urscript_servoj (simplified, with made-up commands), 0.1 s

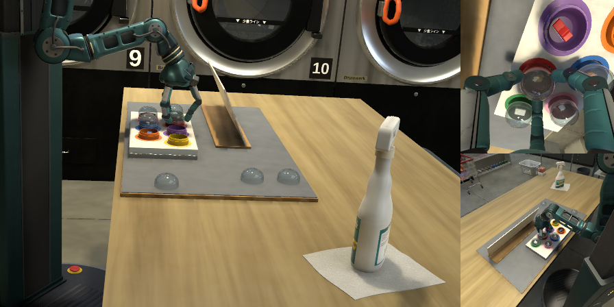R joints -44 -17 124 -10 -68 -165, 281 172 67, 0 0 -100, -87 -50 0, 48, tips 0 -32 152, 28 16 151, -28 16 151. Torso joints 736. Base. Camera 1205 -1396 560, -41 86 -31, 89 45 8
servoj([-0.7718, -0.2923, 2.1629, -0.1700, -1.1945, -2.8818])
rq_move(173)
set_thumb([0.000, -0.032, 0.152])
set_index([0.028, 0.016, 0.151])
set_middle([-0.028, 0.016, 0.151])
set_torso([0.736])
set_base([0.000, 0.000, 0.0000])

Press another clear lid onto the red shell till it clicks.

servoj([-0.7676, -0.2921, 2.1419, -0.1683, -1.1744, -2.8824])
rq_move(199)
set_thumb([0.000, -0.011, 0.143])
set_index([0.000, 0.001, 0.137])
set_middle([-0.001, 0.001, 0.138])
set_base([0.000, 0.000, 0.0007])
